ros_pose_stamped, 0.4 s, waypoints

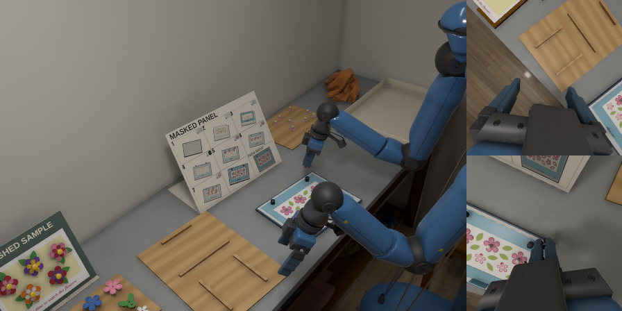R 481 -297 72, 26 -3 -97, -10 -100 0, 8. L 546 262 182, 42 2 -91, 5 -100 0, 94. Base. Camera 536 1093 1107, 13 -80 -59, -99 -12 -4
right_pose: {position: {x: 0.4810, y: -0.2973, z: 0.0718}, orientation: {x: 0.990, y: -0.048, z: 0.130, w: 0.009}}
right_gripper: {position: 0.0085}
left_pose: {position: {x: 0.5465, y: 0.2625, z: 0.1824}, orientation: {x: -0.976, y: -0.023, z: -0.216, w: 0.003}}
left_gripper: {position: 0.0940}
base: {forward: 0.0000, left: 0.0000, turn_left: 0.000}

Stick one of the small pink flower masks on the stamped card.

right_pose: {position: {x: 0.4793, y: -0.1574, z: 0.0647}, orientation: {x: 0.983, y: -0.133, z: 0.128, w: 0.016}}
right_gripper: {position: 0.0000}
left_pose: {position: {x: 0.5465, y: 0.2627, z: 0.1823}, orientation: {x: -0.976, y: -0.023, z: -0.216, w: 0.003}}
base: {forward: 0.0000, left: -0.0001, turn_left: 0.000}
